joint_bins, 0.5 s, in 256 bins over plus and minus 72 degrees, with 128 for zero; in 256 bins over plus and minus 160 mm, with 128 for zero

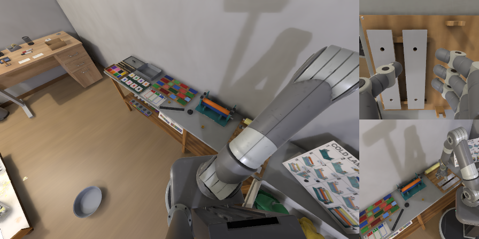R joints 53 35 -3 127 3 19 -21, 296 -343 82, 1 -1 -100, 69 -73 2, 55, tips 0 -42 176, 30 36 178, 0 36 178, -30 36 178. Torso joints 848. Base. Camera 9 151 898, 54 -4 -84, -8 -100 0

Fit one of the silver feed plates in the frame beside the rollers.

131 136 130 127 131 120 128 87 128 129 128 128 129 128 128 129 128 128 129 128 128 128 128 128
